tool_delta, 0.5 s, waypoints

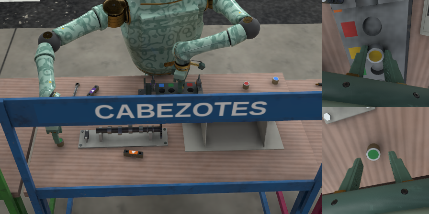R -411 1294 1135, 0 100 1, 1 1 -100, 48. L 105 1267 1407, 0 100 1, -30 1 -95, 29. Base. Camera 1359, 1 70 71, 100 -1 0

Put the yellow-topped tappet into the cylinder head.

R500500500 L499500506500500500512
